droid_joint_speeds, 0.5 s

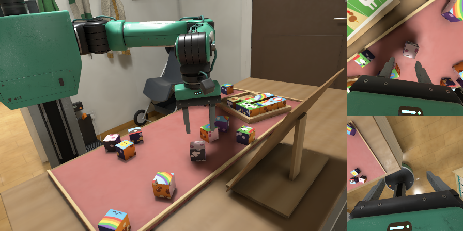R joints 116 45 -90 107 -67 102 -115, 515 -199 330, 0 0 -100, 0 -100 0, 110. L joints 82 59 -83 99 86 -91 12, 592 370 91, -1 2 -100, -45 -89 -1, 54. Torso joints 587. Base. Camera 1077 73 385, -83 38 -41, 46 88 -11

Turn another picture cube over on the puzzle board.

[0.00, 0.00, 0.00, 0.00, 0.00, 0.00, 0.00, 0.00, 0.04, -0.09, -0.06, -0.06, 0.02, 0.02, -0.21, 0.51, -0.001, 0.000, 0.000, 0.000]
